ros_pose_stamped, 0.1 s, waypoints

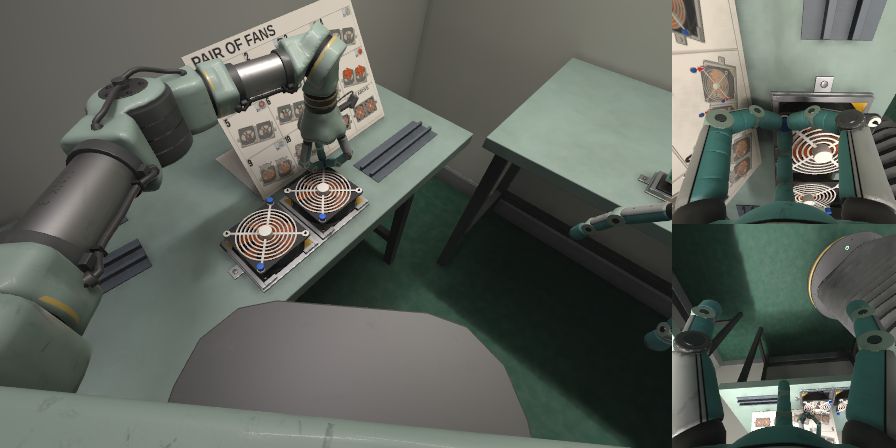R 297 -357 195, 0 0 -100, -24 97 0, 142, tips 0 -82 147, 71 41 147, -71 41 147. L 603 74 48, 0 0 -100, -16 -99 0, 8, tips 0 13 131, 10 -5 131, -11 -5 131. Base. Camera 98 4 543, 57 5 -82, 8 -100 0
right_pose: {position: {x: 0.2972, y: -0.3565, z: 0.1949}, orientation: {x: -0.119, y: 0.993, z: 0.000, w: 0.001}}
right_gripper: {position: 0.1421}
right_thumb: {thumb_x: 0.0000, thumb_y: -0.0818, thumb_z: 0.1467}
right_index: {index_x: 0.0707, index_y: 0.0408, index_z: 0.1467}
right_middle: {middle_x: -0.0707, middle_y: 0.0408, middle_z: 0.1467}
left_pose: {position: {x: 0.6028, y: 0.0745, z: 0.0481}, orientation: {x: 0.997, y: -0.079, z: -0.001, w: 0.000}}
left_gripper: {position: 0.0083}
left_thumb: {thumb_x: 0.0000, thumb_y: 0.0126, thumb_z: 0.1315}
left_index: {index_x: 0.0105, index_y: -0.0054, index_z: 0.1313}
left_middle: {middle_x: -0.0111, middle_y: -0.0051, middle_z: 0.1312}
base: {forward: 0.0000, left: 0.0000, turn_left: 0.000}

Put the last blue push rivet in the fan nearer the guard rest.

right_pose: {position: {x: 0.2974, y: -0.3564, z: 0.1949}, orientation: {x: -0.119, y: 0.993, z: -0.002, w: 0.002}}
left_pose: {position: {x: 0.6029, y: 0.0745, z: 0.0477}, orientation: {x: 0.997, y: -0.077, z: -0.002, w: 0.002}}
left_gripper: {position: 0.0000}
left_thumb: {thumb_x: 0.0000, thumb_y: 0.0111, thumb_z: 0.1310}
left_index: {index_x: 0.0090, index_y: -0.0044, index_z: 0.1308}
left_middle: {middle_x: -0.0096, middle_y: -0.0046, middle_z: 0.1307}
base: {forward: 0.0001, left: -0.0002, turn_left: 0.000}
